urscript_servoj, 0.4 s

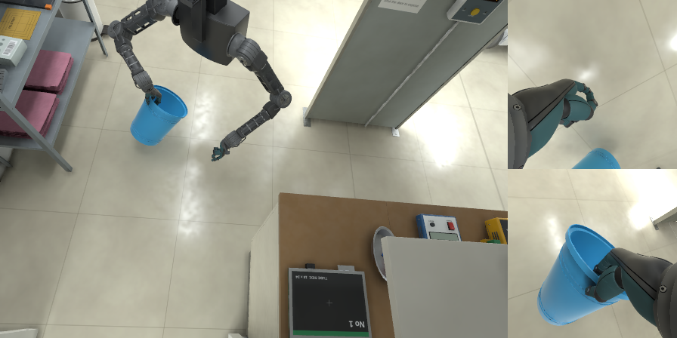R joints 38 45 -64 118 64 -95 -96, 370 -167 394, 42 -15 -90, -84 30 -45, 0, tips 16 39 124, 23 51 125, 3 53 126, -12 55 121. L joints -19 45 -12 106 59 -54 134, 396 269 279, 49 -76 -41, 24 -33 91, 0, tips 33 -78 94, 29 -110 121, 6 -40 64, -10 -37 59. Torso joints 86. Base. Camera 1091 729 1910, -42 -10 -90, -52 84 15
servoj([0.6691, 0.7870, -1.1192, 2.0639, 1.1141, -1.6519, -1.6726]) # right
rq_move(255) # right
set_thumb([0.016, 0.039, 0.124]) # right
set_index([0.023, 0.051, 0.125]) # right
set_middle([0.003, 0.053, 0.126]) # right
set_ring([-0.012, 0.055, 0.121]) # right
servoj([-0.3254, 0.7829, -0.2084, 1.8459, 1.0285, -0.9469, 2.3453]) # left
rq_move(255) # left
set_thumb([0.033, -0.078, 0.094]) # left
set_index([0.029, -0.110, 0.121]) # left
set_middle([0.006, -0.040, 0.064]) # left
set_ring([-0.010, -0.037, 0.059]) # left
set_torso([0.086])
set_base([0.000, 0.000, 0.0000])

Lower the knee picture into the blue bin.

servoj([0.6733, 0.7821, -1.1172, 2.0594, 1.1160, -1.6535, -1.6736]) # right
set_thumb([0.017, 0.064, 0.113]) # right
set_index([0.019, 0.034, 0.117]) # right
set_middle([0.005, 0.043, 0.121]) # right
set_ring([-0.012, 0.053, 0.120]) # right
servoj([-0.3177, 0.7831, -0.2090, 1.8402, 1.0324, -0.9499, 2.3416]) # left
set_thumb([0.032, -0.079, 0.095]) # left
set_middle([0.005, -0.039, 0.064]) # left
set_base([0.068, 0.038, 0.1681])
